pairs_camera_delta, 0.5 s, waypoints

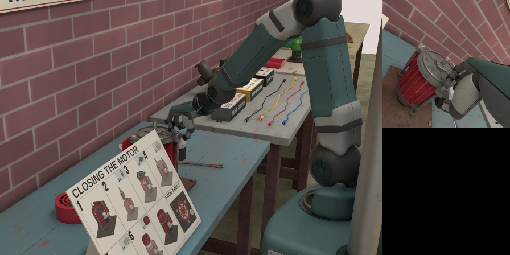R -41 28 1486, -17 86 49, -66 -47 59, 1, tips 16 34 107, 20 58 108, 6 44 70. Base. Camera 720, 2 -94 -34

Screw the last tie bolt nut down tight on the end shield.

position x=+1 y=+0 z=+0 grip=+6 thumb thumb_x=+2 thumb_y=-3 thumb_z=-1 index index_x=+0 index_y=+5 index_z=-1 middle middle_x=+0 middle_y=+0 middle_z=+0 | base forward=+0 left=+0 turn_left=+0.0
